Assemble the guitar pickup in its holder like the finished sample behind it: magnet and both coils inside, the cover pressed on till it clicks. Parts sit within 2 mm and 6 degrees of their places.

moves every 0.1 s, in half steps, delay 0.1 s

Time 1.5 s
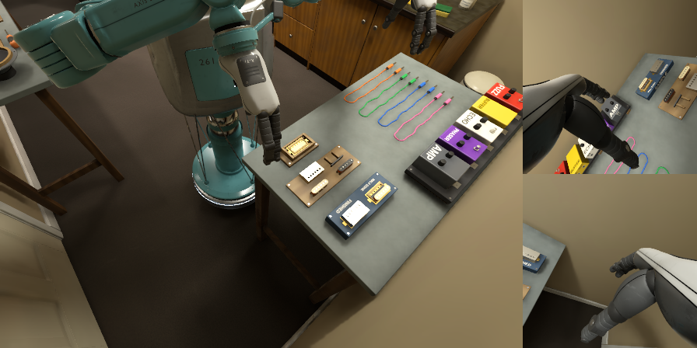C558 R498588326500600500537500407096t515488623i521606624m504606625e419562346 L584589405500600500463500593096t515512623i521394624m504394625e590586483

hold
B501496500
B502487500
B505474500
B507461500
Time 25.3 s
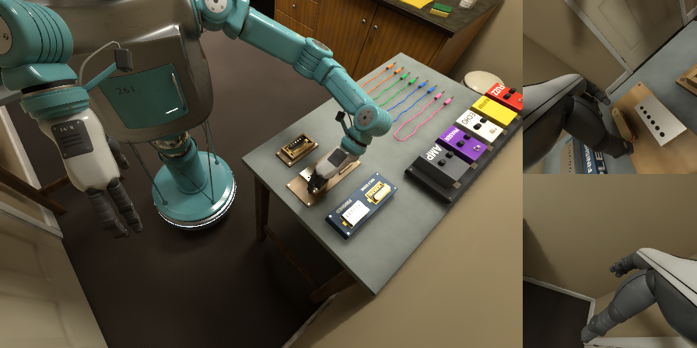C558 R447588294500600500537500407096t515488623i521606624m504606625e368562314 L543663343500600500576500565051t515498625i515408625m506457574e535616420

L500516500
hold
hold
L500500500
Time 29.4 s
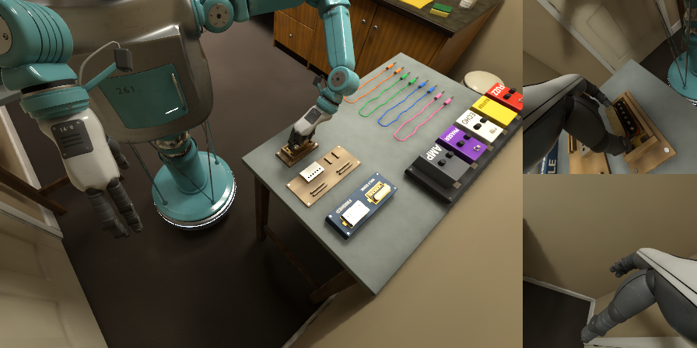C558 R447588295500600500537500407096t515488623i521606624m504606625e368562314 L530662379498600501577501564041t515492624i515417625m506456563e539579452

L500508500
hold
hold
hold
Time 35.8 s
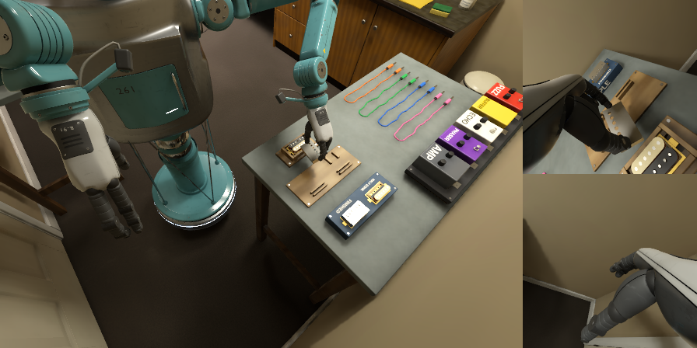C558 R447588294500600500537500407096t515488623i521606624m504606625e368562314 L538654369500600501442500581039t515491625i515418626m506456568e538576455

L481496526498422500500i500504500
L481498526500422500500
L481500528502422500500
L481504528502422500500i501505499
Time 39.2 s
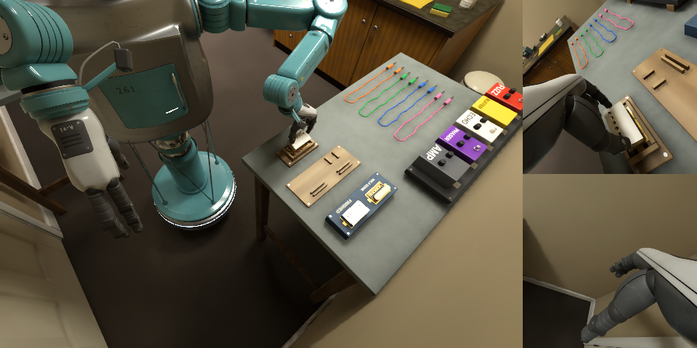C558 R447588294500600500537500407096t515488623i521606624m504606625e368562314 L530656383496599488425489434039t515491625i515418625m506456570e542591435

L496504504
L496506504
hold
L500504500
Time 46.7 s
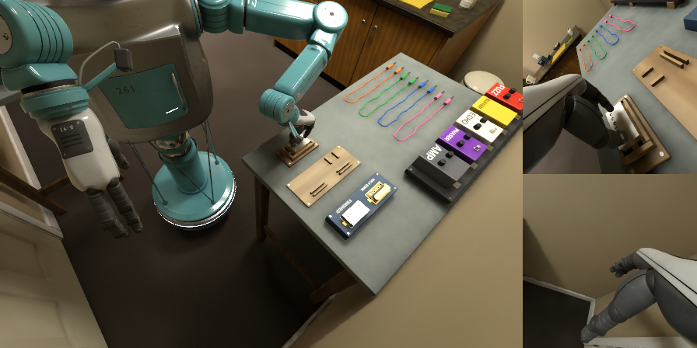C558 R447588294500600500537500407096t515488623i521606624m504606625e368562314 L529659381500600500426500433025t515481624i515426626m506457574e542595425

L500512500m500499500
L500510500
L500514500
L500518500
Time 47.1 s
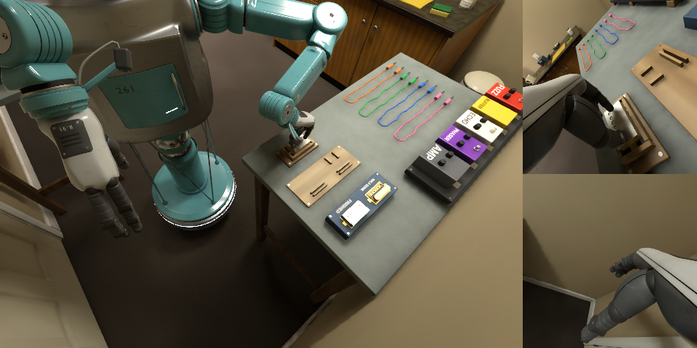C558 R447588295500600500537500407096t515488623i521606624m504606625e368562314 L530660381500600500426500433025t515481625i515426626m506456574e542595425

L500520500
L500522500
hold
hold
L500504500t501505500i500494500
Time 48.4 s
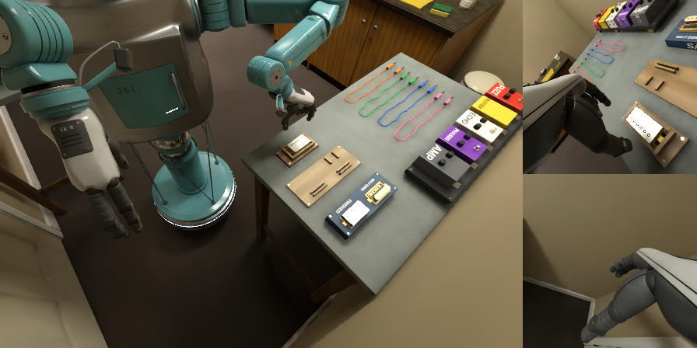C558 R447588295500600500537500407096t515488623i521606624m504606625e368562314 L526642386500600499410500457045t515494624i515412625m506456574e543581432

Le500492508
hold
hold
hold
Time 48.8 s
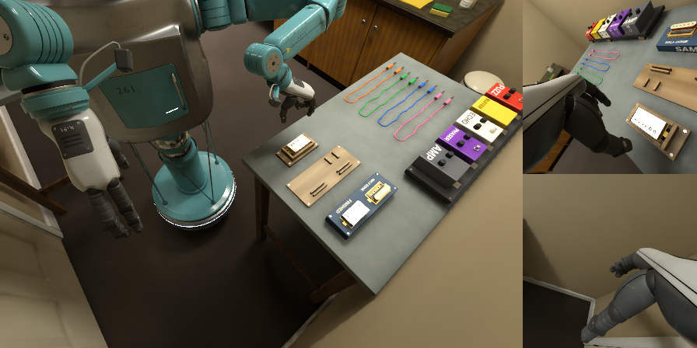C558 R447588294500600500537500407096t515488623i521606624m504606625e368562314 L525638386500600500406500466045t515494624i515412625m506456574e542579435

hold
hold
hold
hold
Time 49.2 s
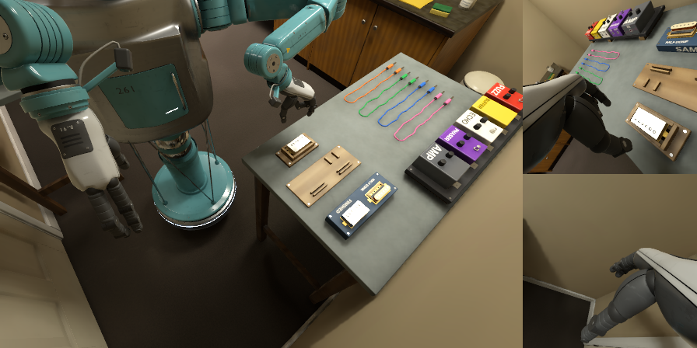C558 R447588294500600500537500407096t515488623i521606624m504606625e368562314 L525638386500600500406500466045t515494624i515412625m506456574e542579435

hold
hold
hold
hold
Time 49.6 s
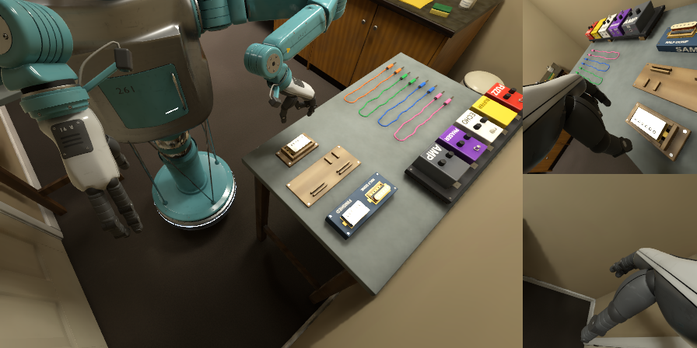C558 R447588295500600500537500407096t515488623i521606624m504606625e368562314 L525638386500600500406500466045t515494624i515412625m506456574e542579435

done
